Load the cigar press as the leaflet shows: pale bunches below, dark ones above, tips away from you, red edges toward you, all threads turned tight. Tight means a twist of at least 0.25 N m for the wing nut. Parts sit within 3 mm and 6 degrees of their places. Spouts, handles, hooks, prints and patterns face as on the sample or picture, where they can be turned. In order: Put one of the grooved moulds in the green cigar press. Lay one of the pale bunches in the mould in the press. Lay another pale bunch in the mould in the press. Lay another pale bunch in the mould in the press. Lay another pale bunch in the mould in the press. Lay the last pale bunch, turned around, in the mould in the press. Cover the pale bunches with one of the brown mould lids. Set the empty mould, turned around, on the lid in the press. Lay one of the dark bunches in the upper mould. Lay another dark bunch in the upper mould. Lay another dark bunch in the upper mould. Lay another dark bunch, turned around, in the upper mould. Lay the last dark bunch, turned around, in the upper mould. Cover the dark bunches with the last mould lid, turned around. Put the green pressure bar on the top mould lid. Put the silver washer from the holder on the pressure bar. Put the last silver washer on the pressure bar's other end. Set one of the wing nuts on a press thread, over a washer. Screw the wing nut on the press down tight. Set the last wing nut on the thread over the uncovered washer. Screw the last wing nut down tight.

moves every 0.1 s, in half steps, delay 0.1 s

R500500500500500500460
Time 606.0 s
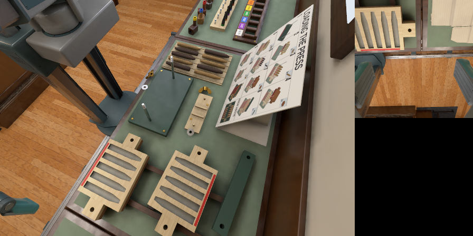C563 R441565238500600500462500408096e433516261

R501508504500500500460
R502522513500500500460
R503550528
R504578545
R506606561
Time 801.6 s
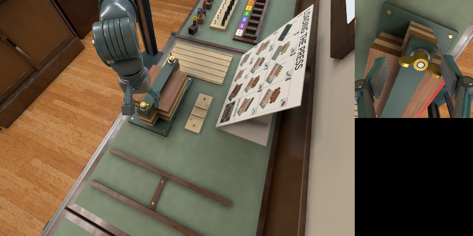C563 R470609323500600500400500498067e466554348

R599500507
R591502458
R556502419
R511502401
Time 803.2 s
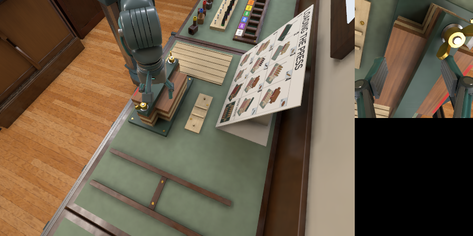C563 R482610328499600500400499499068e477554352

R466500409
R425500434
R404500484
R404500532
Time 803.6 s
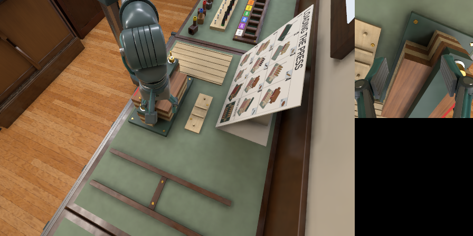C563 R482610315499600500400499498067e476554339

R436500574
R477500598
R531500592
R572502570
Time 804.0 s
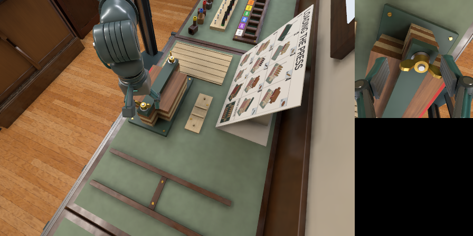C563 R470610322500600500400500498067e466555347

R597502519
R595502472500500500500
R567500429
R525500403
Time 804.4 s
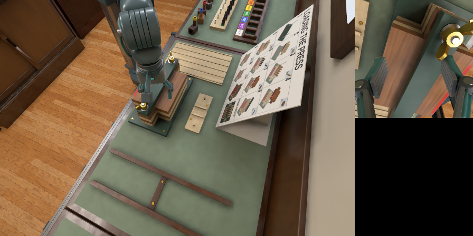C563 R482610328499600500400499498068e476555353

R474500405
R431502427
R404502477
R402500525
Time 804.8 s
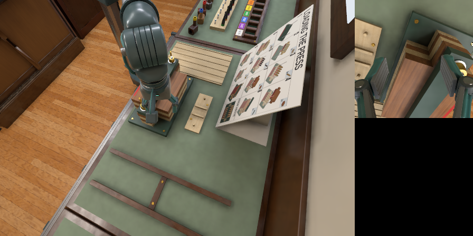C563 R482610315500600500400500498067e477555339

R437500566
R476500587
R502500572
hold
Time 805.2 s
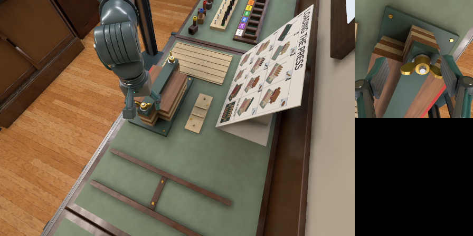C563 R471610321500600500400500498067e466555346

R505500518
hold
hold
hold
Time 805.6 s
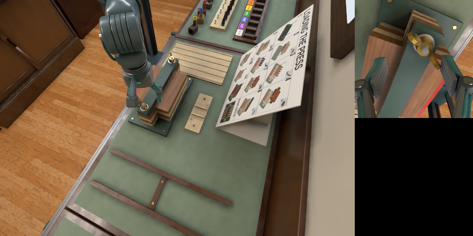C563 R471610326500600500400500498068e467555351

R497500495
R493500489
R487500481
R483500475501500498483
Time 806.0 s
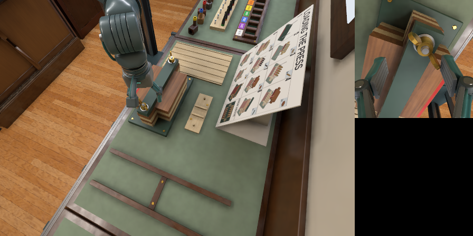C563 R471610326500600500400500498068e467555351

R483500475
R486500479501498498466
hold
R494500492500500500500
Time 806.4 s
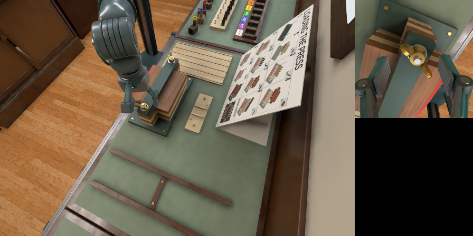C563 R469610323500600500400500498057e464555347

hold
R498500499
R500500500500510500500
R500500500500524500500
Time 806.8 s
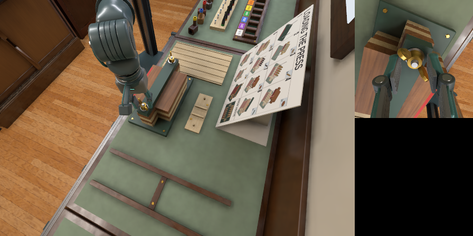C563 R468610322501600500400501498034e464555346

R500500500500548500500
R500500500500570500500
R500500500500588500500
R501500503500600500500
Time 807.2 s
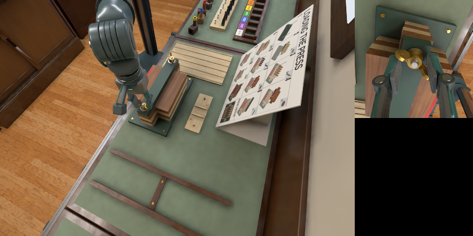C563 R468610321500600500402500518034e464555346

R501500503502602501500
R501500503502598501500
R502500501502580501500
R502500501500560500500
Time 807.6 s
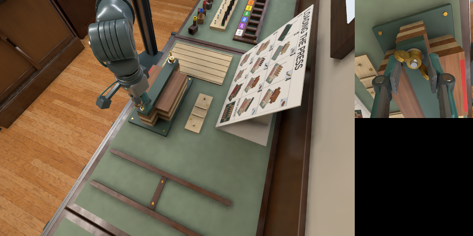C563 R468610322500600500424500565034e464555346

R502500501500536500500
hold
hold
hold
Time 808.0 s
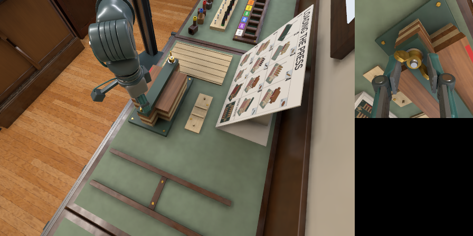C563 R468610322500600500443500582034e464555346

hold
hold
R502500501500508500500
R502500501500516500500
R502500501500530500500
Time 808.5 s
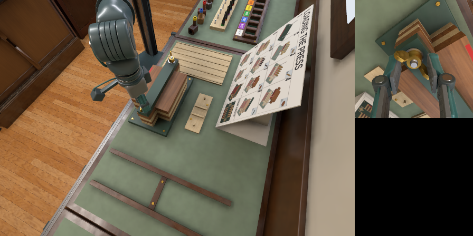C563 R468610322500600500444500583034e464555346

R502500501500542500500
R502500501500550500500
R502498501500554500500
R502498501500546500500
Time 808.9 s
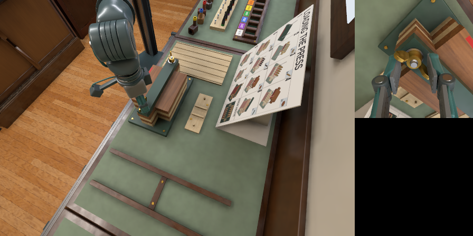C563 R468610322500600500460500592034e464555346

R502498501500536500500
R502498501501524498500
hold
hold
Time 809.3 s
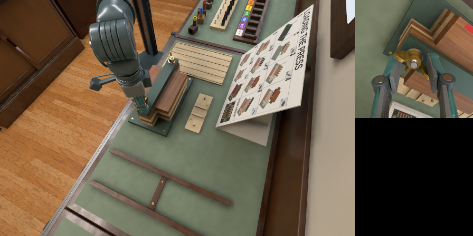C563 R468610322500600500480500598035e464555346

R502498501500504500500
hold
hold
R502498501500508500500
R502498501500516500500
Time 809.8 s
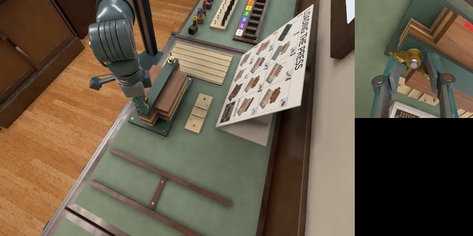C563 R468610322500600501482500598035e464555346

R502498501500528500500
R502498501500538500500
R502498501500538500500
R502498501500534500500
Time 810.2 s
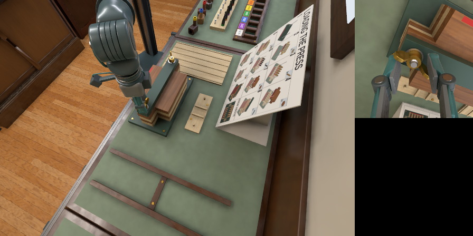C563 R468610322500600501495499600035e464555346

hold
hold
hold
hold
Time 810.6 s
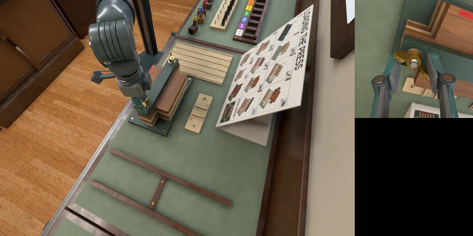C563 R468610322500600501505499600035e464555346

hold
R502498501498506499511
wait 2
R502498501500504500500
hold
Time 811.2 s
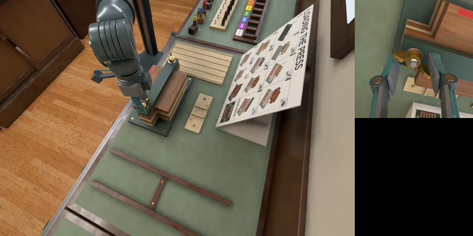C563 R468610322500600500506500600043e464555346

hold
R498496499
R498486499
R496462501
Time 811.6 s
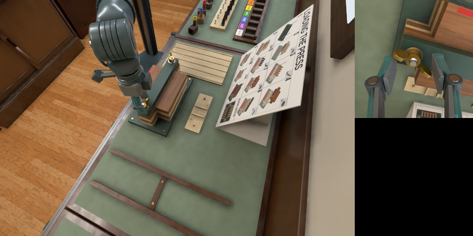C563 R468610322500600500507500600046e464555346

R489432503
R479402508
R468378513
R465380516
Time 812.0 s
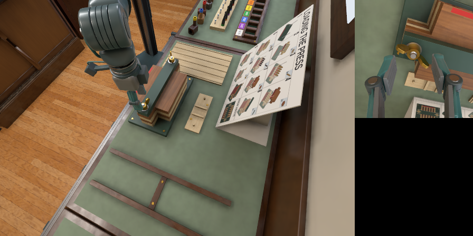C563 R467602322500600500507500600046e463547347

R468398513
R478430510
R486460504
hold
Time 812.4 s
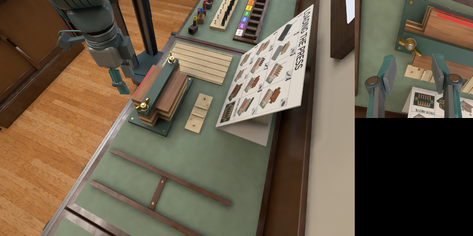C563 R462585324500600500507500600046e458533348

R497494501
hold
hold
hold
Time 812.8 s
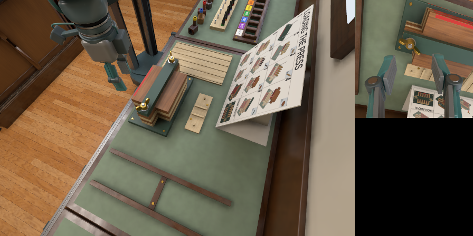C563 R461583324500600500507500600046e458531349

hold
hold
hold
hold
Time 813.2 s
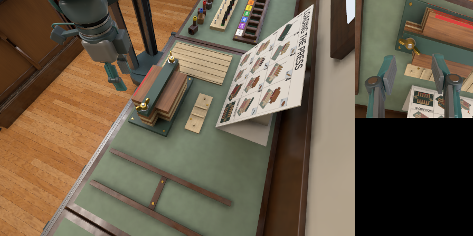C563 R461583325500600500507500600046e458531349

hold
hold
hold
hold
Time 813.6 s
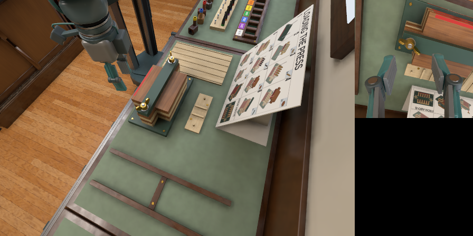C563 R461583325500600500507500600046e458531349

done
